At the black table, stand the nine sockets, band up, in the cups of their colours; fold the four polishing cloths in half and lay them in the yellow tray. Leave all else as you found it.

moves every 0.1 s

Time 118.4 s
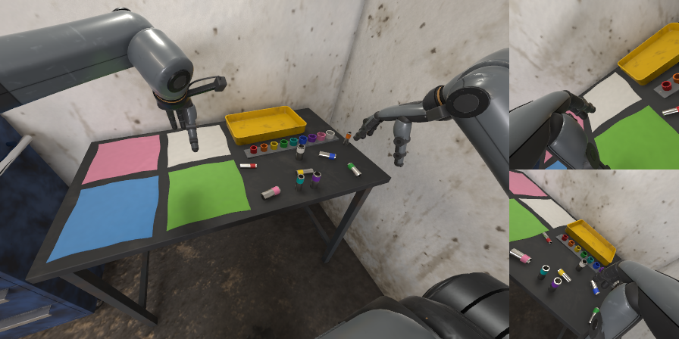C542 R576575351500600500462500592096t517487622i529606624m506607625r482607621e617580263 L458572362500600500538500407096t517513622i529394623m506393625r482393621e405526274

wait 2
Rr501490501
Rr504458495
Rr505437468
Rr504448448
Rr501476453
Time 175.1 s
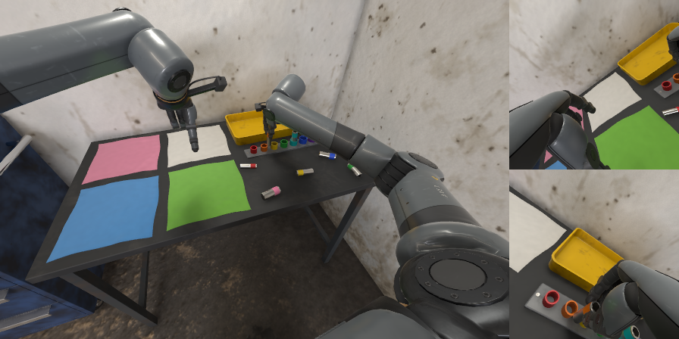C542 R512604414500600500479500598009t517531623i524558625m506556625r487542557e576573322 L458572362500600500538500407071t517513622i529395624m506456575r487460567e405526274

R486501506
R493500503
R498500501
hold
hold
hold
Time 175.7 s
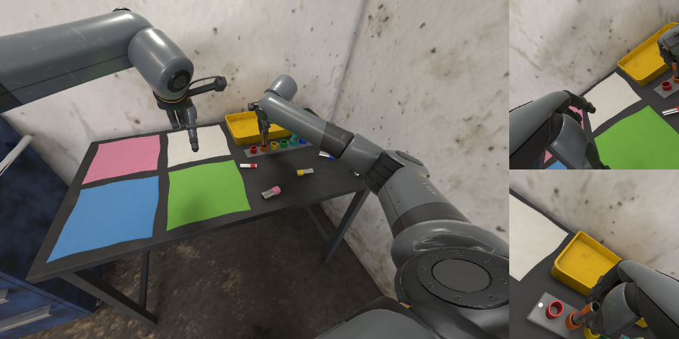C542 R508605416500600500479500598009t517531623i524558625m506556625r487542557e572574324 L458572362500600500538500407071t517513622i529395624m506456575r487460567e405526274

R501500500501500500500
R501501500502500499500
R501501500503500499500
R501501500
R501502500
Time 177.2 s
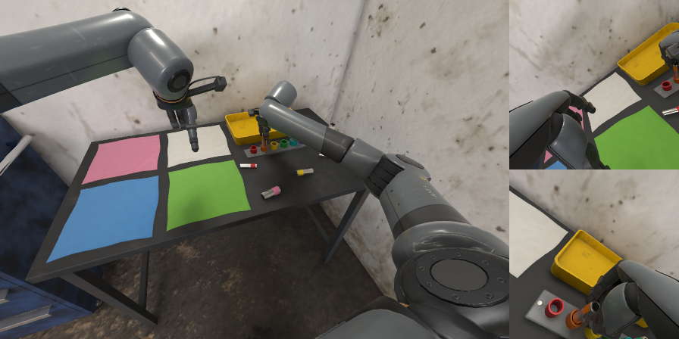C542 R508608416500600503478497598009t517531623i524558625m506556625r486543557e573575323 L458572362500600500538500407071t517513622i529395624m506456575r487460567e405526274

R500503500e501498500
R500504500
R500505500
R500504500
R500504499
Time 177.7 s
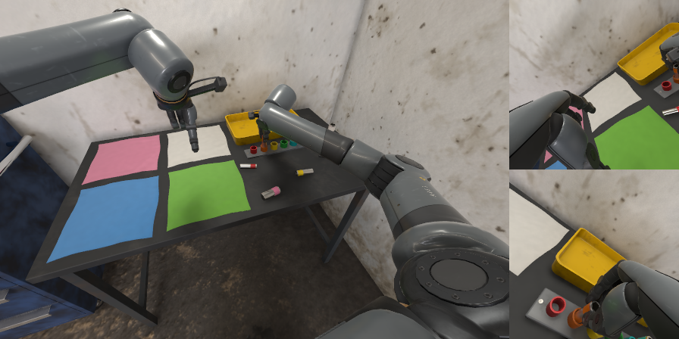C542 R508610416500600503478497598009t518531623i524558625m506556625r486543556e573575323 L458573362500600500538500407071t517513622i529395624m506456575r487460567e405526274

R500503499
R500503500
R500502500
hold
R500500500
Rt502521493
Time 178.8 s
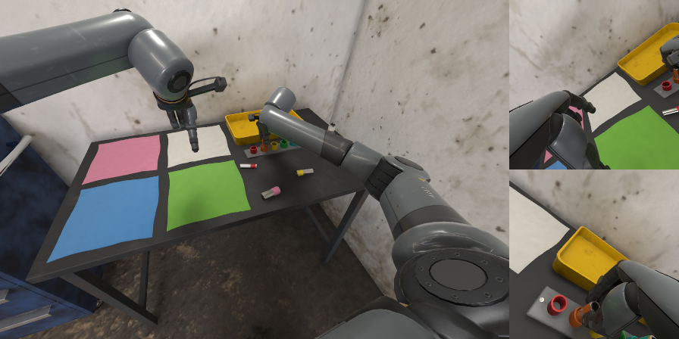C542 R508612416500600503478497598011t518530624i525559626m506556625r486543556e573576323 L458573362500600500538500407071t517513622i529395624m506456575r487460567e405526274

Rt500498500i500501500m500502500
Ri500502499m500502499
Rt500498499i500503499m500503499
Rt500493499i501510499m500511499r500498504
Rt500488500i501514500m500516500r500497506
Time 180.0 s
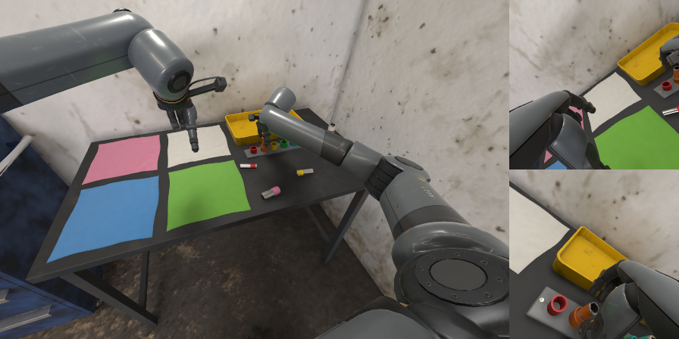C542 R508612416500600503478497598040t517518623i526575625m506575624r487540567e573576323 L458573362500600500538500407071t517513622i529395624m506456575r487460567e405526274

hold
R500497499
R500491499
R500483499
R501476499
R506477493501501497500
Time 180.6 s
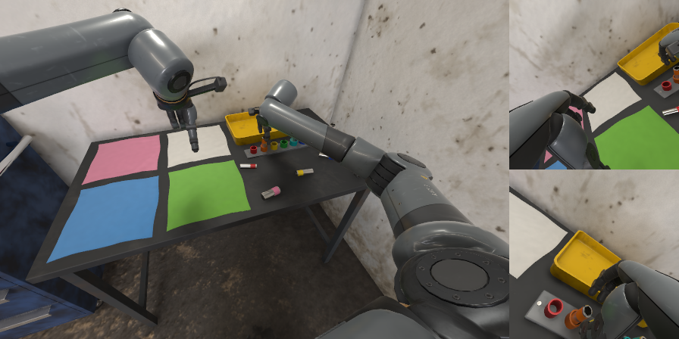C542 R508607416500600503478497598040t517518623i526575625m506575624r487540567e573574323 L458573362500600500538500407071t517513622i529395624m506456575r487460567e405526274

R513484484503504492500
R519492477504506488500
R521498474504506487500
R523502473504506486500
R523503472505507486500e519493491
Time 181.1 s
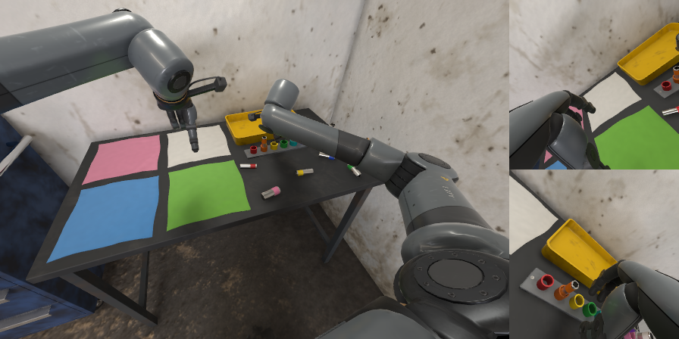C542 R518601405520597510487493599040t517518623i526575625m506575624r487540567e582572319 L458573362500600500538500407071t517513622i529395624m506456575r487460567e405526274

R523503472505507486500e517494491
R524503472504507486500e515496491
R523503473504507486500
R523504473504507486500
R522504474504506486500
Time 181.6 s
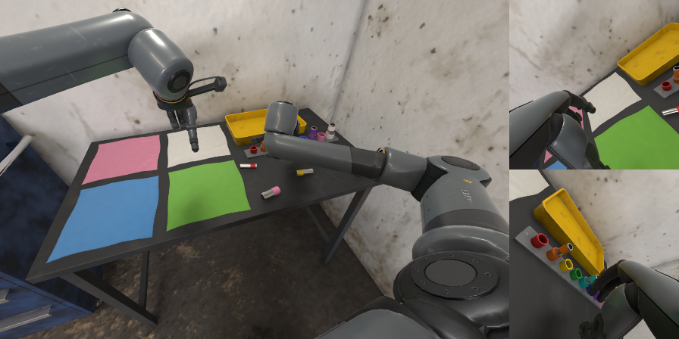C542 R532602390545588514496486599040t517518623i526575625m506575624r487540567e591570314 L458572362500600500538500407071t517513622i529395624m506456575r487460567e405526274

R520503476503506488500
R517502481503505490500
R513502486502504492500
R508502491501502495500
hold
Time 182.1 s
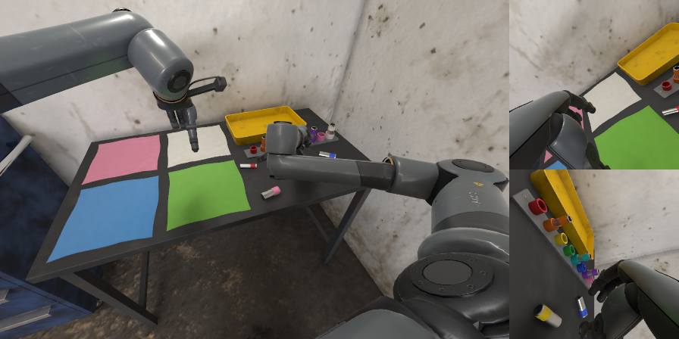C542 R540603381559580515501481598040t517518623i526575625m506575624r487540567e594569311 L458572362500600500538500407071t517513622i529395624m506456575r487460567e405526274

R501500499500501499500
hold
hold
Rt500499501i500501501m500499500
Rt500493502i501509502m500491497
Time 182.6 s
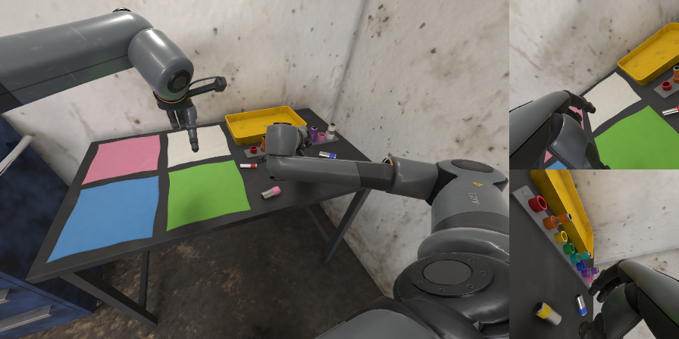C542 R541603381560579515502480598041t517518623i526575625m506575624r487540567e594569312 L458572362500600500538500407071t517513622i529395624m506456575r487460567e405526274

Rt500482501i502519501m500476480
Rt500475499i502524499m500470460
Rt500476497i502521497m500479460
Rm500493475
Rm500500488
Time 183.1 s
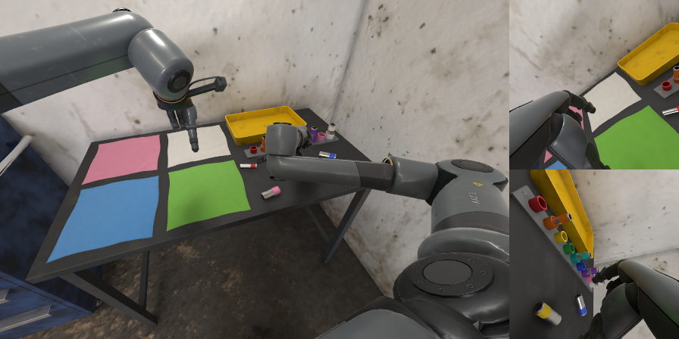C542 R541603381560579515502481598069t516489622i529605624m506544580r487540567e594569312 L458572362500600500538500407071t517513622i529395624m506456575r487460567e405526274

Rm500500495
Rm500500496
hold
R500501499t500505501i499490501m500500499
R500502500t500511502i498484502
R499504500i498485501
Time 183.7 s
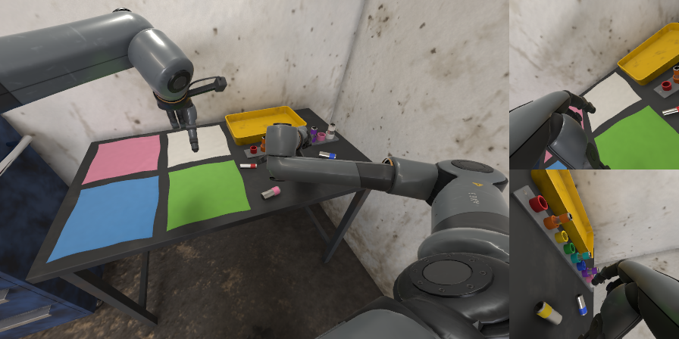C542 R541604381560579515502481598061t516492623i528596625m506544575r487540567e594569311 L458572362500600500538500407071t517513622i529395624m506456575r487460567e405526274

R499506500t500512501i499488500
R500507500500499500500t500511500i499490500
R500508500t500510500i499489500
R500509500t500510500i499489500
R500510500t500510500i499495500
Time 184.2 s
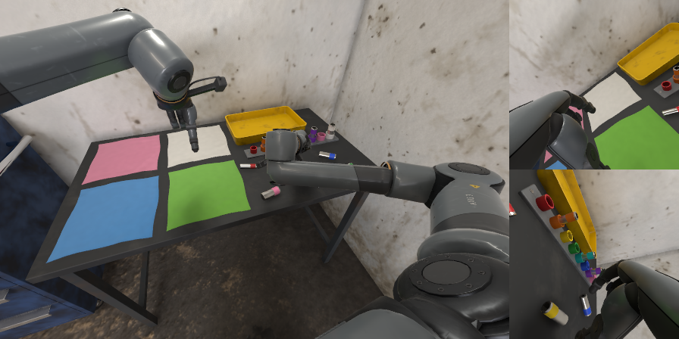C542 R540607381560579515501481598038t517507624i526579625m506544575r487540567e594571311 L458572362500600500538500407071t517513622i529395624m506456575r487460567e405526274

R500510500t500509500i499495500
R499510500t500508500
R499509500t501498500i500496500e500500500
R500509500t501505499i499490498m500500498r500500499
R500509500t500503500i500499500m500499500r500500501
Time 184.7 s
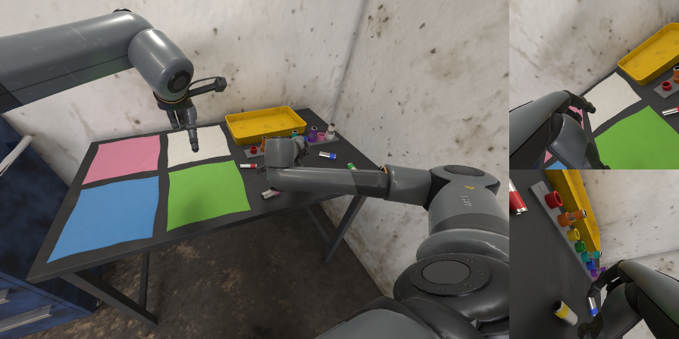C542 R540613381560579515501481598025t517516624i526570625m506544574r487540566e594572311 L458573362500600500538500407071t517513622i529395624m506456575r487460567e405526274

R500510500t500506499i500497499m500499500r500500499
R500509500t499502500i500505501m500500501r500500501
R500509500
R499509500500499500500
R499509500i500501500
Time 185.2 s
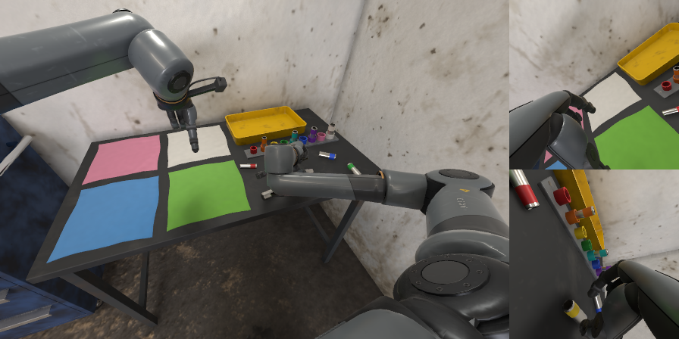C542 R540618381560579515501481598020t517521623i526571625m506544575r487540567e593574311 L458573362500600500538500407071t517513622i529395624m506456575r487460567e405526274

R500509500
R500510500
R500509500
R500508500
R500506500
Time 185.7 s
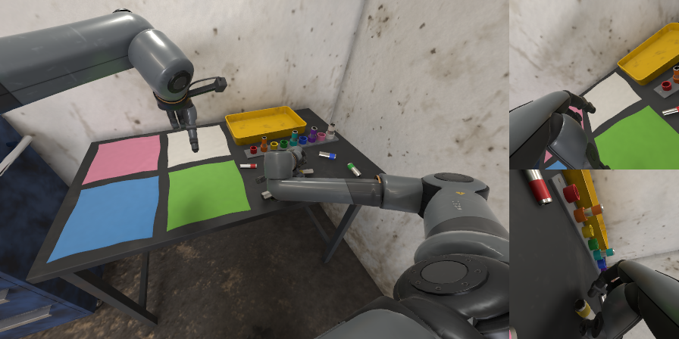C542 R540623381560579515500481598021t516521624i526572625m506544575r487540567e593576310 L458573362500600500538500407071t517513622i529395624m506456575r487460567e405526274

R500505499
R500503500
R500501500
hold
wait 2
R500500500500500501500t500505500i499494500
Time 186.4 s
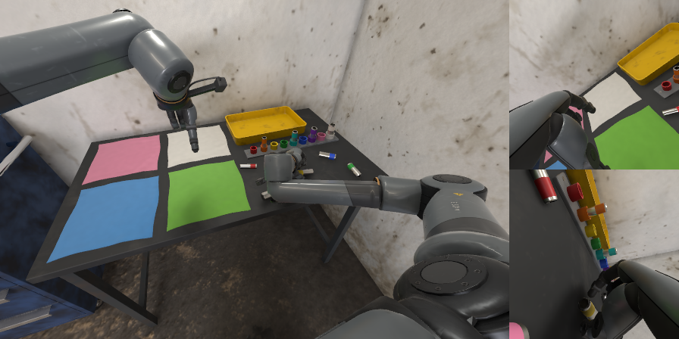C542 R540624381560579515500481598021t516521624i526572625m506544575r487540567e592577310 L458573362500600500538500407071t517513622i529395624m506456575r487460567e405526274

hold
R499500500500500501500t500505500i499494500
R499501499t500504500i499494500
Rt500504500i499494500
R500501500t500504500i499494500
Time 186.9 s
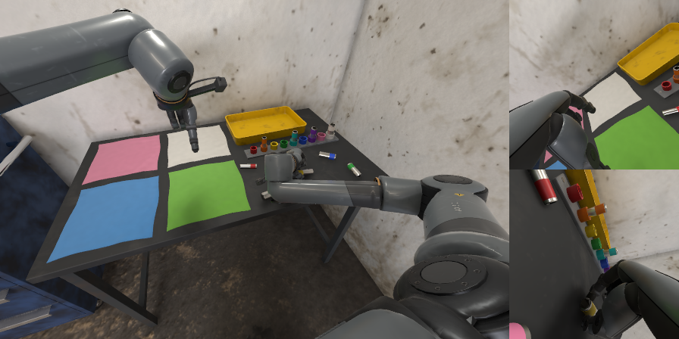C542 R539625381558580515500481598010t516527624i525564625m506544575r487540567e593577310 L458573362500600500538500407071t517513622i529395624m506456575r487460567e405526274

Rt500504500i499493500
Rt501500500i500498499
Rt501507498i499491496m500500499r500500499
Rt502515495i499484493m500500497r500500497
Rt502522493i498480491
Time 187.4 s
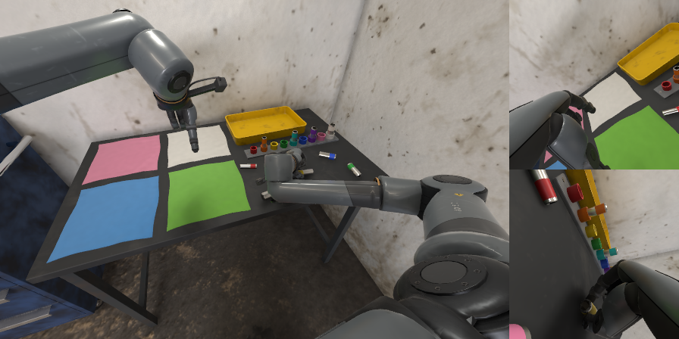C542 R539625381558580515500481598006t516529623i525559625m506544574r487540566e593577310 L458573362500600500538500407071t517513622i529395624m506456575r487460567e405526274

Rt503521493m500500497r500500497
Ri498480492m500500497r500500497
Rt506519494m500500497r500500497
Rm500500497r500500497
hold
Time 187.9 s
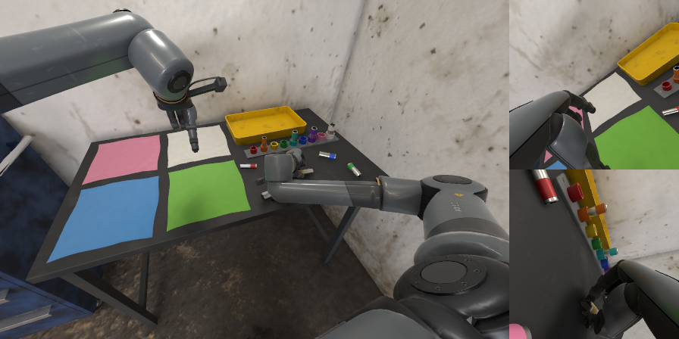C542 R539625381558580515500481598004t514531623i525559625m506544569r487540561e593577310 L458573362500600500538500407071t517513622i529395624m506456575r487460567e405526274

Rm500500497r500500497
hold
hold
R500494499t506519494m500500497r500501498
R500488500
R499481501
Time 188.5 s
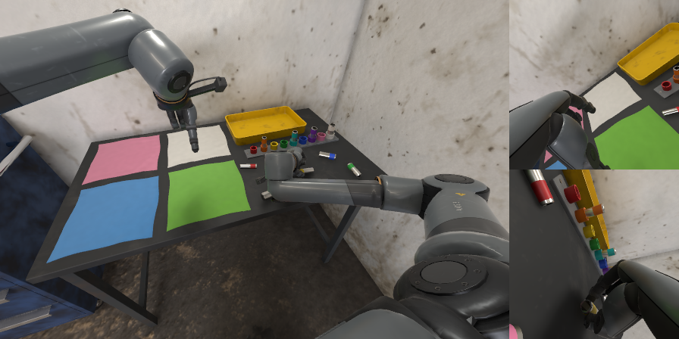C542 R540623381558580515500481598004t514531623i525559625m506544564r487541557e593576310 L458573362500600500538500407071t517513622i529395624m506456575r487460567e405526274

R499478503500500501500t506519494i498480491m500501499r500502499
R499481504501503506500e503491501
R500488505502505511500
R499492506503506514500
R500494507502506514500
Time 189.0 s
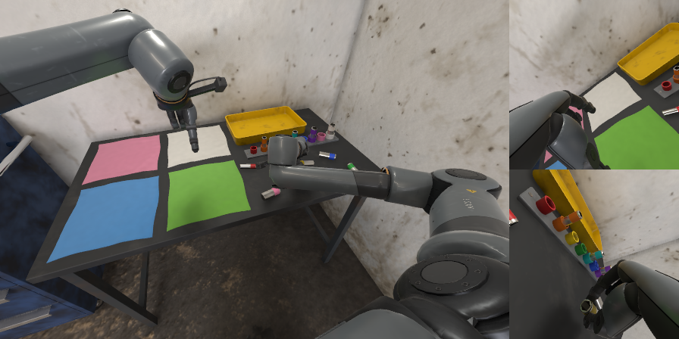C542 R539615383548587514509479597005t515530623i525559625m506545563r486543556e595573310 L458573362500600500538500407071t517513622i529395624m506456575r487460567e405526274

R500494507502506514500
R499494508503505514500
R499495508503505514500t507520494
R500495508503506514500
R500495507502506514500
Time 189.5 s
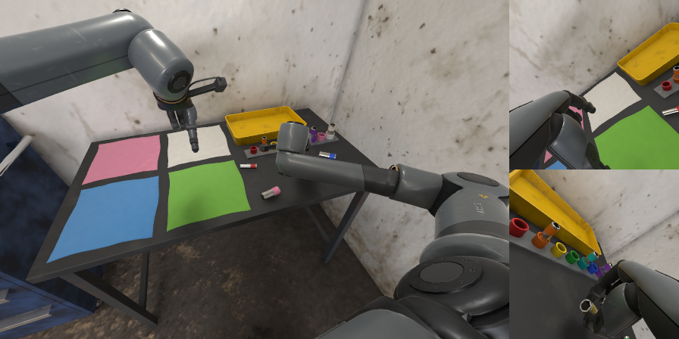C542 R538613388525596514525480595005t516530623i525559625m506545563r486543556e597574308 L458573362500600500538500407071t517513622i529395624m506456575r487460567e405526274

R499494508502506514500e504499497
R499495508503506514500e504498497
R499495508503506514500e505500495
R500495507502505514500e504504494
R500495507502505514500e503504495
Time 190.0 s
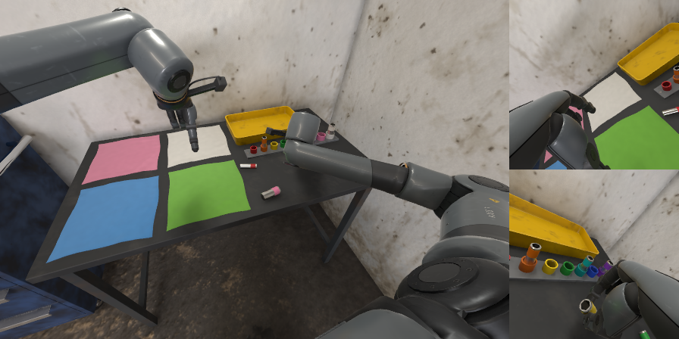C542 R537610392501599516540485591005t516530623i525559625m506545563r486543556e599574305 L458572362500600500538500407071t517513622i529395624m506456575r487460567e405526274

R499495507503506514500e503504495
R499496507503506514500e503504495
R499496507502506514500
R499496508502506514500
R500497508503506514500
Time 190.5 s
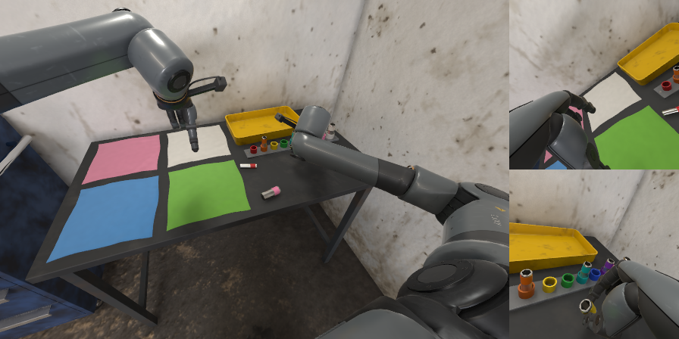C542 R535608396477595522552493585005t516530623i525559625m506545563r486543556e600577303 L458572362500600500538500407071t517513622i529395624m506456575r487460567e405526274

R500496507503506514500
R499496507502506514500
R499496507502506514500
R499497507503506514500
R499497507503506514500
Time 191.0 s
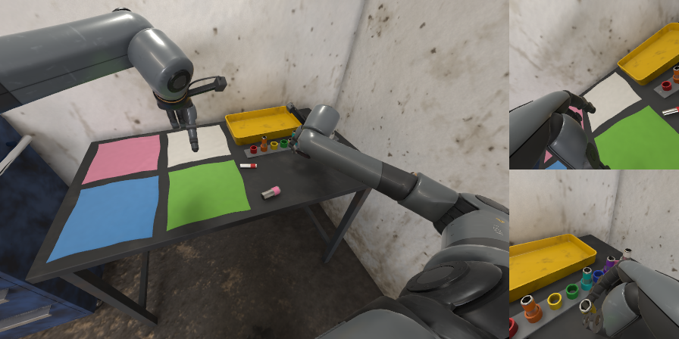C542 R534606400456585529562505578005t516530623i525559625m506545563r486543556e600582300 L458572362500600500538500407071t517513622i529395624m506456575r487460567e405526274

R499497507502506514500
R498497507502505514500e499508496
R498498507503506514500
R498499507503506514500
R497499508502506513500
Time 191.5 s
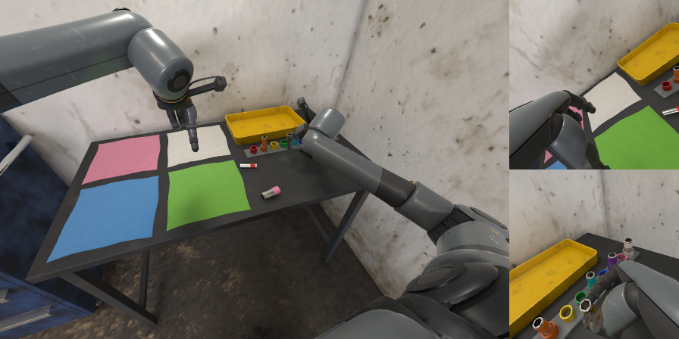C542 R532604405439569538567519572005t516530623i525559625m506545563r486543556e599587298 L458572362500600500538500407071t517513622i529395624m506456575r487460567e405526274

R494500509502505512500
R487500516
R482501522501501502500
R480502522
R482503518500500500500
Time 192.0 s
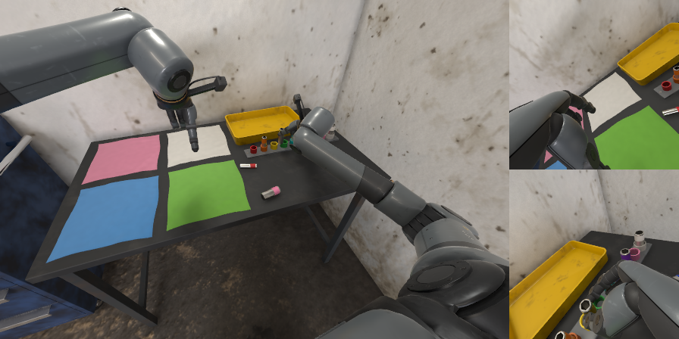C542 R525604414434562542568525569005t516530623i525559625m506545563r486543556e590592303 L458572362500600500538500407071t517513622i529395624m506456575r487460567e405526274

R486502513
R490501509
R495501505
hold
hold
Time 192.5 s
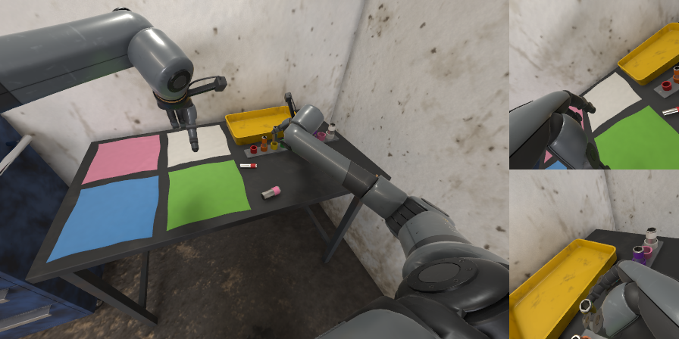C542 R520605419434562542568525569005t516530623i525559625m506545563r486543556e585592308 L458572362500600500538500407071t517513622i529395624m506456575r487460567e405526274

R500499499
hold
R500501499501500500500
R500503499502500500500e503499498
R500503499502500500500
R500502499503500500500
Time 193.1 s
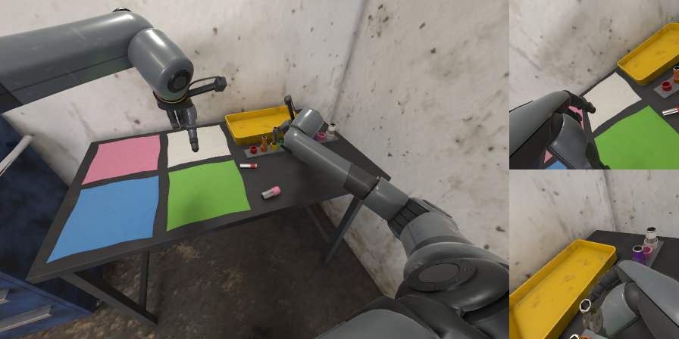C542 R520606418434561544567523570005t516530623i525559625m506545563r486543556e585592307 L458572362500600500538500407071t517513622i529395624m506456575r487460567e405526274

R500503498503500499500
R500503499503500499500
R500503499
hold
R500502500
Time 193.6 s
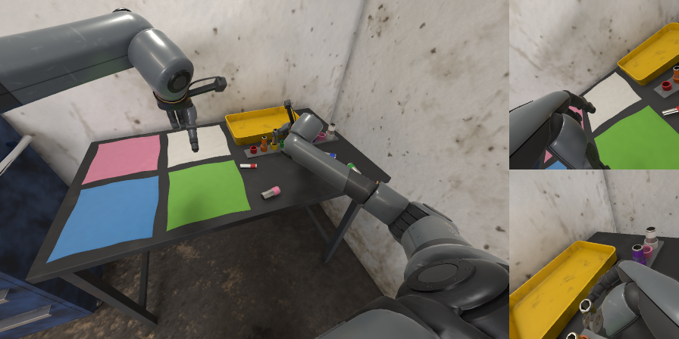C542 R520608418434560546568520571005t516530623i525559625m506545563r486543556e586594305 L458573362500600500538500407071t517513622i529395624m506456575r487460567e405526274

hold
R500502500
hold
R500502499
R500502500
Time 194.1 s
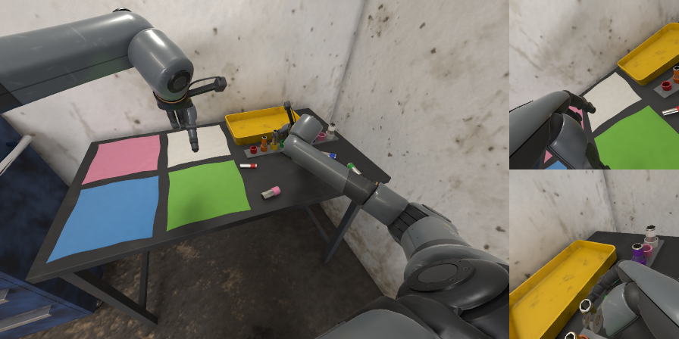C542 R520609418434560546568520571005t516530623i525559625m506545563r486543556e586594305 L458572362500600500538500407071t517513622i529395624m506456575r487460567e405526274

R500502500
R500502500
R500503499
R500503500
R500503500
